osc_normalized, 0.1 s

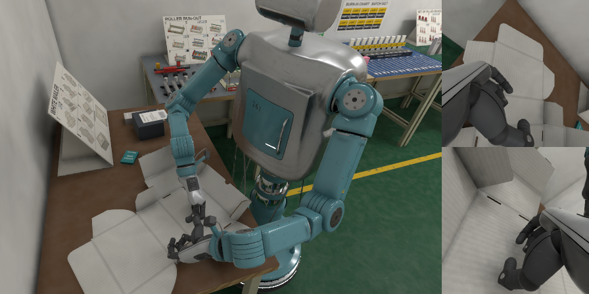R 427 18 12, 1 0 -100, 31 95 0, 17, tips 17 25 106, 17 69 108, 6 43 75. L 549 108 128, -20 -96 -22, -72 -1 69, 33, tips 15 -14 109, 15 -80 110, 6 -44 74. Base. Camera 789 501 766, -53 -58 -62, -77 64 7

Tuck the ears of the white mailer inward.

[0.000, 0.000, 0.000, 0.000, 0.000, 0.000, 0.65, 0.000, 0.000, 0.000, 0.000, 0.000, 0.000, 0.000, 0.000, 0.000, 0.001, 0.001, -0.051, 0.000, 0.000, 0.000, 0.29, 0.000, 0.000, 0.000, 0.000, 0.000, 0.000, 0.000, 0.000, 0.000, 0.000, 0.000, 0.000]
